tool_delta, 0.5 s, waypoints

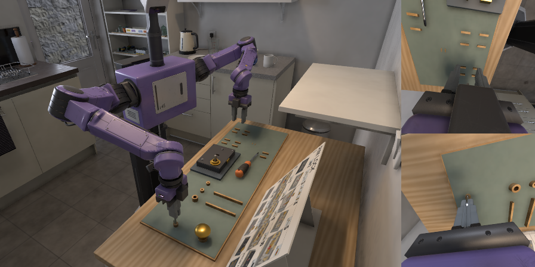R -97 609 572, 0 100 0, 51 0 86, 3. L 166 562 1099, 0 100 0, -83 0 56, 37. Base. Camera 679, -1 50 87, 100 3 0

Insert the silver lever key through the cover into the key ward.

R502520469500500500497 L500500500 B500500500
